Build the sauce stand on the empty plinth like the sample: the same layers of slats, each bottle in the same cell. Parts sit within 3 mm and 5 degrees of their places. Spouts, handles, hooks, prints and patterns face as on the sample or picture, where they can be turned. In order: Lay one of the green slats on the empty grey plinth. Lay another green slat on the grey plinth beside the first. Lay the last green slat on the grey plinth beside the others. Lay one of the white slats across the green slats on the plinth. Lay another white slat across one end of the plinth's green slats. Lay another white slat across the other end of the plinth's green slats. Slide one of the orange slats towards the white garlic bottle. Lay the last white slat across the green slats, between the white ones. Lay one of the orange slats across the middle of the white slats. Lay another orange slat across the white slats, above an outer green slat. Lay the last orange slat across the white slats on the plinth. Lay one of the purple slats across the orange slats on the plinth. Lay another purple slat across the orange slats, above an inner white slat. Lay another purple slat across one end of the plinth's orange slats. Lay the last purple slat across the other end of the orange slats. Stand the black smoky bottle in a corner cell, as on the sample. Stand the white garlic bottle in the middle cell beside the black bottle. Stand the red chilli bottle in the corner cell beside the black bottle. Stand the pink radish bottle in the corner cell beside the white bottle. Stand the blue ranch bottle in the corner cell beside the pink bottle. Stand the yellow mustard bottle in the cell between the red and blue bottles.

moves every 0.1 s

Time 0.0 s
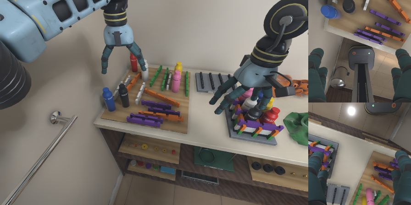C547 R560574319500600500401500488111t519434631i519566631m481566631r481434631e608514259 L474565357500600500599500512112t519566631i519434631m481434631r481566631e440527290 E493546

R499499499 L499500498
B501500498
B503499492
B505498484
R500500499 B508498476
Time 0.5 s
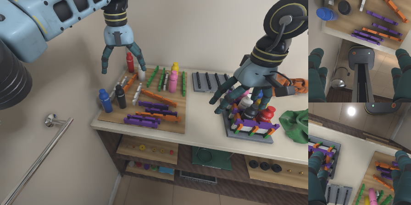C547 R560574319500600500401500488111t519434631i519566631m481566631r481434631e608514261 L474566357500600500599500512112t519566631i519434631m481434631r481566631e440527289 E493546

B511497468
B513496460
B515495453
B518495447
B520494442
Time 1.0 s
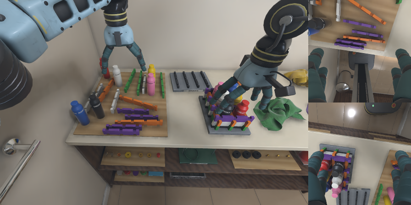C547 R560574319500600500401500488111t519434631i519566631m481566631r481434631e607514261 L474566357500600500599500512112t519566631i519434631m481434631r481566631e439527287 E493546

B521493436
B522492431
B524491427
B525491423
B526491420
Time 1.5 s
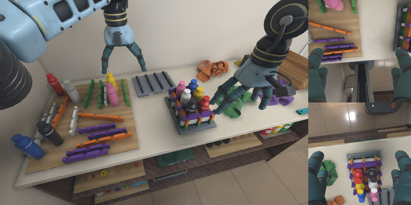C547 R560574319500600500401500488111t519434631i519566631m481566631r481434631e607514261 L474566357500600500599500512112t519566631i519434631m481434631r481566631e438527286 E493546

L499499498 B527491419
B527491418
B527491418
B527491418
B526490420
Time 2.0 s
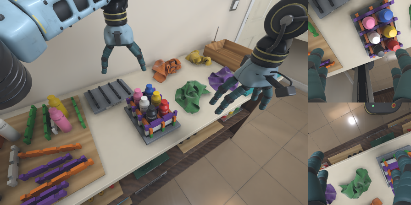C547 R560574319500600500401500488111t519434631i519566631m481566631r481434631e607514261 L474565357500600500599500512112t519566631i519434631m481434631r481566631e438527286 E493546

B525491422
B525492425
B524492428
B522492433
B520493438
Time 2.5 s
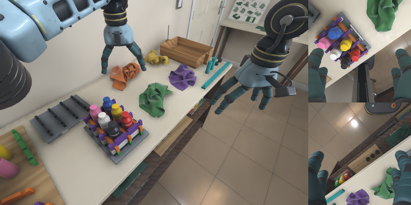C547 R560574319500600500401500488111t519434631i519566631m481566631r481434631e607514260 L474565357500600500599500512112t519566631i519434631m481434631r481566631e439527287 E493546

B519494444
B517495450
B514496456
B512496463
B510497471
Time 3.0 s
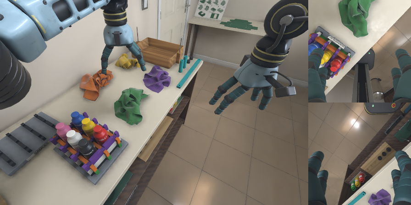C547 R560574319500600500401500488111t519434631i519566631m481566631r481434631e608514260 L474565357500600500599500512112t519566631i519434631m481434631r481566631e439527288 E493546

B507498479
B504499487
hold
hold
hold
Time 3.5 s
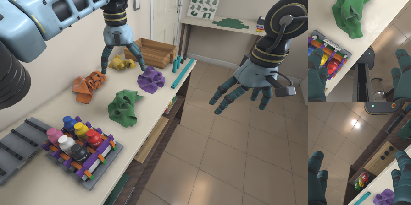C547 R560574319500600500401500488111t519434631i519566631m481566631r481434631e608514259 L474565357500600500599500512112t519566631i519434631m481434631r481566631e440527290 E493546

L499500498
hold
hold
hold
hold
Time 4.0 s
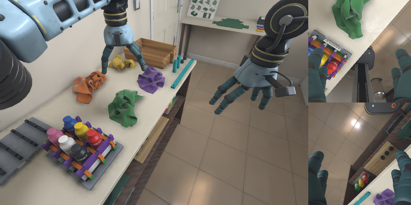C547 R560574319500600500401500488111t519434631i519566631m481566631r481434631e608514259 L474565357500600500599500512112t519566631i519434631m481434631r481566631e440527290 E493546

hold
E507500
E527500
E557499
E590499
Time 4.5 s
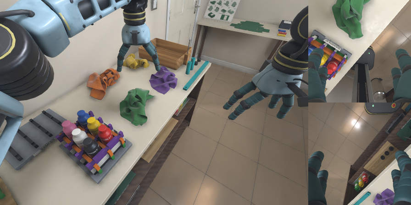C547 R572574309500600500400500503111t519434631i519566631m481566631r481434631e611514243 L493565359500600500600500498112t519566631i519434631m481434631r481566631e449527297 E501545

E619499
E639498
E648498
E645498
E630499
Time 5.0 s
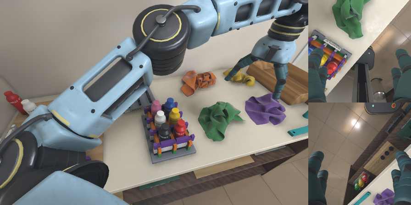C546 R607574238500600500428500570111t519434631i519566631m481566631r481434631e591514163 L582566329500600500572500430112t519566631i519434631m481434631r481566631e509528313 E544545

E605499
E573499
hold
hold
hold
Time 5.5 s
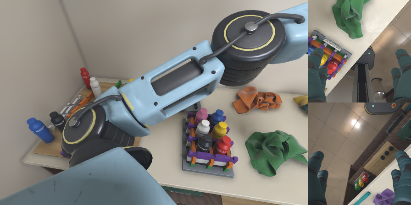C546 R604574204500600500454500589111t519434631i519566631m481566631r481434631e565514138 L609566297500600500546500411112t519566631i519434631m481434631r481566631e534528306 E562545

hold
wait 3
L494501504500499500500t500489500i500511500m500511500r500489500
L490503508500498500500t500488500i500512500m500512500r500488500
L485505512500497500500t500489500i500511500m500511500r500489500
L481506515501496500500t500489500i500511500m500511500r500489500
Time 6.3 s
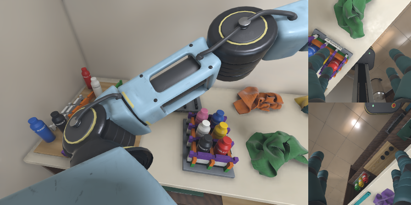C546 R604574204500600500454500589111t519434631i519566631m481566631r481434631e565514138 L607567299500600500548500412093t519554631i519445631m481445631r481555631e532527310 E562545

L478507518501496500500t500489500i500511500m500511500r500489500
L476508520501495501500t500489500i500511500m500511500r500489500
L474509522501494501500t500489500i500511500m500511500r500489500
L472511524501494501500t500489500i500511500m500511500r500489500
L469512527501493501500t500489500i500511500m500511500r500489500
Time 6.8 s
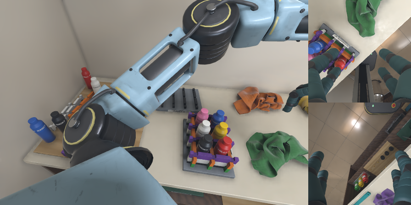C546 R604574204500600500454500589111t519434631i519566631m481566631r481434631e565514138 L598571308499600502554502416061t519537631i519460632m481460632r481540632e524525323 E562545

L467513530501492501500t500488500i500511500m500511500r500489500
L463514533501492502500t500488500i500512500m500512500r500488500
L460515535501491502500t500487499i500512499m500512499r500488499
L457516538501490502500t500494499i500512499m500512499r500487499e462503528
L455517540501490502500t500495500i500506500m500506500r500494500
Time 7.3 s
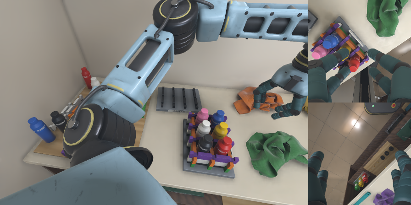C546 R604574204500600500454500589111t519434631i519566631m481566631r481434631e565514137 L583577322498600504564504423026t519520631i519477631m481477631r481523631e509526337 E562545

L453518541501489502500i500505500m500505500r500495500
L452519542502489502500t500497499i500505499m500505499r500496499
L452519543502489502500t500491496i500514495m500514495r500486495
L451520543502489503500t500501500i500501500m500501500r500499500
L451520544501488503500t500503501
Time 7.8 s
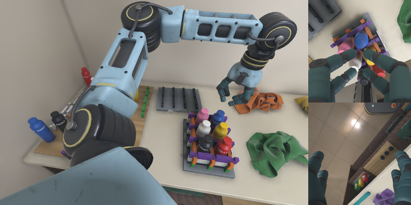C546 R604574204500600500454500589111t519434631i519566631m481566631r481434631e565514137 L563585340495600505576507435009t519513629i519488629m481488629r481512629e490531347 E562545

L451520544502488503500e457516511
L450520544502488503500
L450521544502489503500
L450521544502489503500
L451521545502489503500
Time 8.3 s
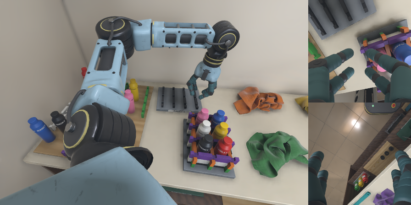C546 R604574204500600500454500589111t519434631i519566631m481566631r481434631e565514137 L543594359491599506585511449019t519518631i519483631m481483631r481517631e472540351 E562545

L451521545502488503500
L451522544501488503500
L451522544501488503500
L450523544502489503500
L451523544502489503500
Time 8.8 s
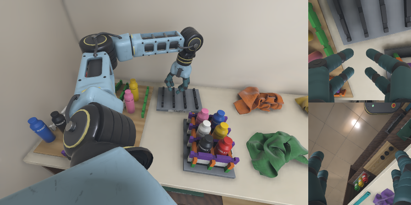C546 R604574204500600500454500589111t519434631i519566631m481566631r481434631e566514137 L523604378486599504592514464019t519518631i519483631m481483631r481517631e458550350 E562545

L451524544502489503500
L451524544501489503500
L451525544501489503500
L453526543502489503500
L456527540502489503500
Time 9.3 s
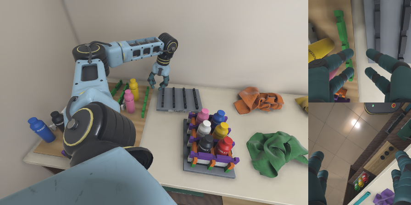C546 R604574204500600500454500589111t519434631i519566631m481566631r481434631e566514137 L503615397482598502596518480019t519518631i519483631m481483631r481517631e452555348 E562545

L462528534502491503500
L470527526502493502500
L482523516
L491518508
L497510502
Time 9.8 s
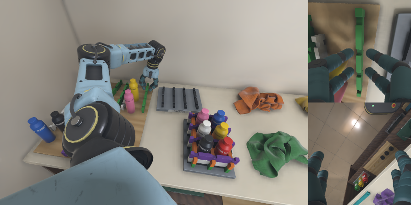C546 R604574204500600500454500589111t519434631i519566631m481566631r481434631e566514137 L491626407479598502597521489019t519518631i519483631m481483631r481517631e454556349 E562545

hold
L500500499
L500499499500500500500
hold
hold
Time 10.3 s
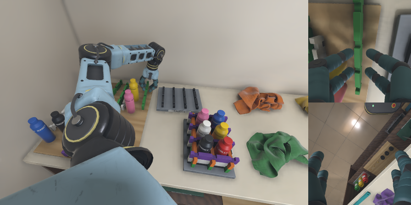C546 R604574204500600500454500589111t519434631i519566631m481566631r481434631e566514137 L491627408479598502597521489019t519518631i519483631m481483631r481517631e455556349 E562545

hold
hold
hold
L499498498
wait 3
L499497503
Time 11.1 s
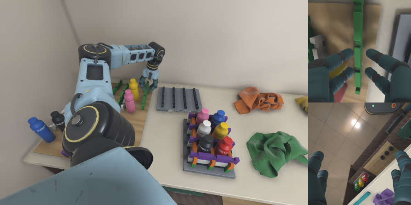C546 R604574204500600500454500589111t519434631i519566631m481566631r481434631e566514137 L491627407479598502597521489019t519518631i519483631m481483631r481517631e454556349 E562545

L499494507
L499491514
L498490518
L498490520
L498493521
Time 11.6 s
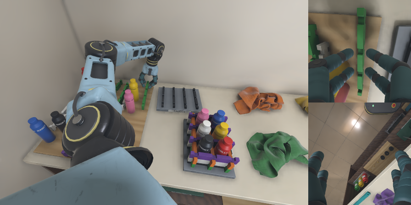C546 R604574204500600500454500589111t519434631i519566631m481566631r481434631e566514137 L491624414480598502597521489019t519518631i519483631m481483631r481517631e460554351 E562545

L498500521
L499507520
L499512514
L499514508
L499508503
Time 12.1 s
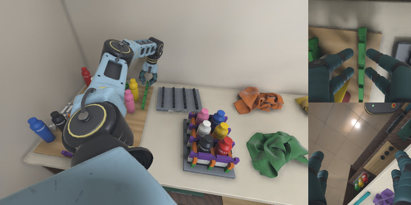C546 R604574204500600500454500589111t519434631i519566631m481566631r481434631e565514137 L490627421479598501597521489019t519518631i519483631m481483631r481517631e470555352 E562545

L499501501
L499497499
hold
hold
hold
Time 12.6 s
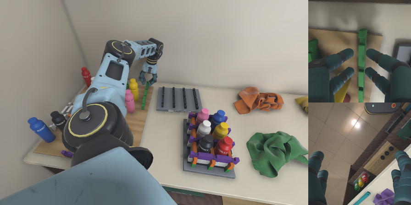C546 R604574204500600500454500589111t519434631i519566631m481566631r481434631e566514137 L490628422479598502597521489019t519518631i519483631m481483631r481517631e471555352 E562545

L499503498
L498507498
L498513498
L499516498
L500516498
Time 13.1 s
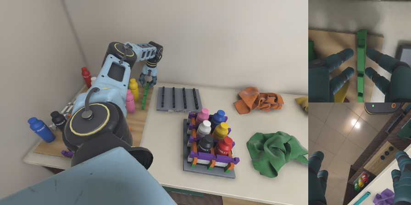C546 R604574204500600500454500589111t519434631i519566631m481566631r481434631e566514137 L490632421479598502597521489019t519518631i519483631m481483631r481517631e472557353 E562545

L500512499
L500507499
hold
hold
hold
Lt500496500i500505500m500505500r500495500
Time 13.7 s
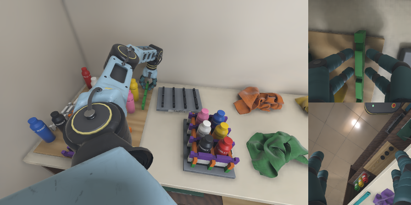C546 R604574204500600500454500589111t519434631i519566631m481566631r481434631e566514137 L490635421479598502597521489019t519518631i519483631m481483631r481517631e473558353 E562545

hold
Lt500496500
Lt500496500i500505500m500505500r500495500
Lt500496500i500501500m500502500r500501500
Lt500496499i500508497m500508497r500492497
Lt500484491i500526485m500526485r500474485
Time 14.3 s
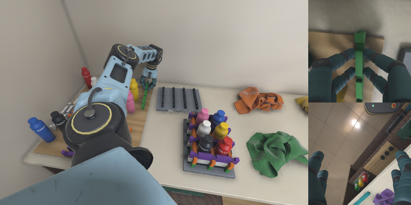C546 R604574204500600500454500589111t519434631i519566631m481566631r481434631e566514137 L490635421479598502597521489009t519513631i519487631m481487631r481513631e473558353 E562545

Lt500474484i500540471m500539471r500460471
Lt500472481i500541467m500541467r500458466
Lt500473482
L499497498r500459467
L499492498t500474483i500541467
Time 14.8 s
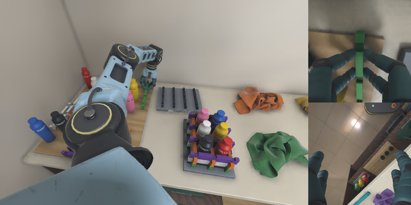C546 R604574204500600500454500589111t519434631i519566631m481566631r481434631e566514137 L490635421479598502597521489005t519510629i519489630m481490630r481511630e473558352 E562545

L500485498501498500500
L504476498501494499500
L508471497500488499500
L512473496500483498500
L515478495500479498500
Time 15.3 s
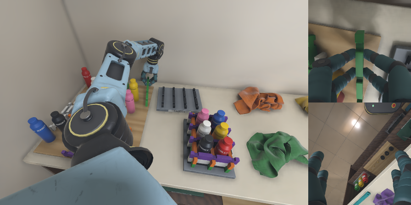C546 R604574204500600500454500589111t519434631i519566631m481566631r481434631e566514137 L492626421481598500598519501005t519510629i519489630m481490630r481511630e472555353 E562545

L516484495500476497500
L517489495500475497500
L516492495500475497500
L517494494501476497500
L516495494501477498500
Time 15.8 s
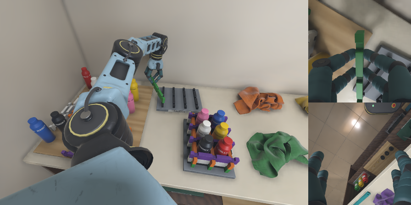C546 R604574204500600500454500589111t519434631i519566631m481566631r481434631e565514137 L499622419486599495592515535005t519510629i519489630m481490630r481511630e477555353 E562545

L516495494501477498500
L515496495501477498500
L515496495501478498500
L514496495501479498500
L514496495501480498500
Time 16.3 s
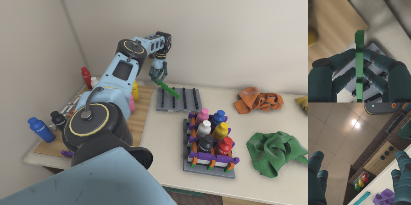C546 R604574204500600500454500589111t519434631i519566631m481566631r481434631e565514137 L506621418491599492576512564005t519510629i519489630m481490630r481511630e481555352 E562545

L513497495502480498500
L513497495502480498500
L513497495502480498500
L513497495502481498500
L513498495502481499500
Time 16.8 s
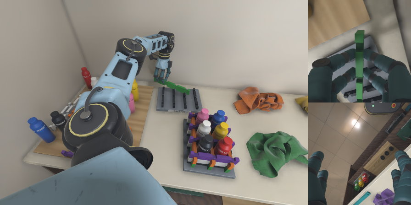C546 R604574204500600500454500589111t519434631i519566631m481566631r481434631e565514137 L512620416495600493554508584005t519510629i519489630m481490630r481511630e480554352 E562545

L513498495502481499500
L513499495502481499500
L513500495502481498500
L512501495502481499500
L512502495502482499500
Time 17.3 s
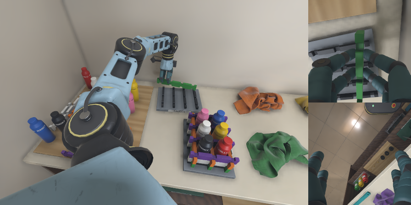C546 R604574204500600500454500589111t519434631i519566631m481566631r481434631e565514137 L518620415499600495529505596005t519510629i519489630m481490630r481511630e480553352 E562545

L511505496502484499500
L510509496501486499500
L506512497501491500500
L503512498501495500500
L500509498
